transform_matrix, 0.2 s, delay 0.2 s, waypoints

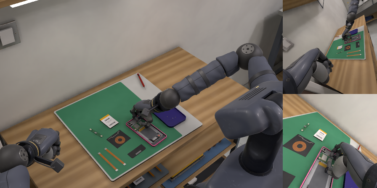R 566 -56 810, 2 10 -99, 99 11 3, 8, tips 17 30 107, 18 63 108, 6 43 74, -10 41 66, -22 39 60. L 478 330 1000, 17 -23 -96, -59 75 -29, 0, tips 21 -44 80, 17 -48 125, 6 -44 74, -10 -40 66, -22 -39 60. Base. Camera -167 533 1796, 59 -47 -66, -61 -79 2
right matrix: -0.116 0.993 0.021 0.566 0.988 0.113 0.102 -0.056 0.099 0.032 -0.995 0.810; gripper: 0.008; thumb: 0.017 0.030 0.107; index: 0.018 0.063 0.108; middle: 0.006 0.043 0.074; ring: -0.010 0.041 0.066; little: -0.022 0.039 0.060
left matrix: -0.786 -0.593 0.174 0.478 -0.618 0.752 -0.229 0.330 0.005 -0.288 -0.958 1.000; gripper: 0.000; thumb: 0.021 -0.044 0.080; index: 0.017 -0.048 0.125; middle: 0.006 -0.044 0.074; ring: -0.010 -0.040 0.066; little: -0.022 -0.039 0.060
base: 0.000 0.000 0.000

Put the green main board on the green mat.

right matrix: -0.123 0.992 0.018 0.566 0.987 0.120 0.108 -0.056 0.105 0.031 -0.994 0.807; thumb: 0.018 0.030 0.107; little: -0.021 0.039 0.060
left matrix: -0.786 -0.593 0.174 0.478 -0.618 0.752 -0.230 0.330 0.005 -0.288 -0.958 0.999; index: 0.017 -0.049 0.125; middle: 0.006 -0.043 0.074
base: 0.000 0.000 -0.001
